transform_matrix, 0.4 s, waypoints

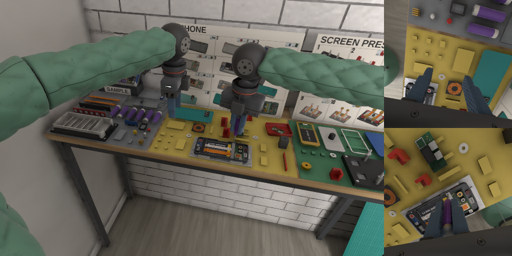R 740 349 74, -1 0 -100, -26 -97 0, 13. L 757 549 98, 0 0 -100, 100 3 0, 51. Camera 190 362 488, 77 17 -62, 24 -97 3
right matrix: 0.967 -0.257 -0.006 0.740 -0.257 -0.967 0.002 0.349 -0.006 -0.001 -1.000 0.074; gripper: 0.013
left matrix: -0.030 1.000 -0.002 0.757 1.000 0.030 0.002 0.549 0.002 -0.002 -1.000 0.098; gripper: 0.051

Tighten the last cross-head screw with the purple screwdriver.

right matrix: 0.812 0.583 -0.007 0.740 0.583 -0.813 -0.002 0.349 -0.007 -0.002 -1.000 0.076; gripper: 0.000
